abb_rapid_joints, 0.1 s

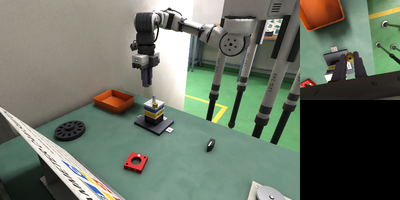R joints 69 103 -83 118 -75 90 -63, 654 -60 128, -1 0 -100, -92 -39 1, 17. Torso joints 627. Base. Camera 945 510 390, -41 -78 -47, -88 48 -1
MoveAbsJ [68.9,103.4,-83.2,118.1,-74.6,90.1,-62.8], vmax, fine, tool0;
g_MoveTo 16.6;
Set_torso [626.8];
Set_base [0.0,0.0,0.0];

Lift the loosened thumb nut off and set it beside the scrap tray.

MoveAbsJ [71.1,103.8,-88.1,119.7,-77.0,84.9,-36.0], vmax, fine, tool0;
g_MoveTo 0.0;
